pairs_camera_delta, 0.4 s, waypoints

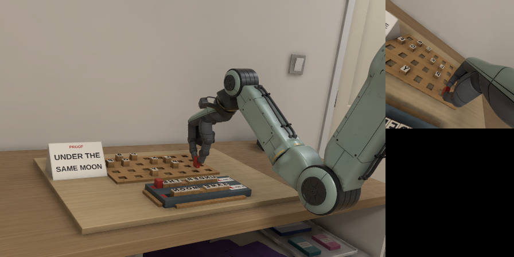R 15 76 1171, -12 97 22, -50 -25 83, 4, tips 20 37 148, 22 69 150, 8 52 86, -13 48 76. Camera 398, 12 -97 -22

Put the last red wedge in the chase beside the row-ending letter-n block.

position x=+0 y=-73 z=-50 rotation rx=+1.1 ry=+0.0 rz=+0.7 grip=-4 thumb thumb_x=+1 thumb_y=+10 thumb_z=-2 index index_x=+1 index_y=-9 index_z=-3 middle middle_x=+0 middle_y=+0 middle_z=-6 ring ring_x=+0 ring_y=+1 ring_z=-5
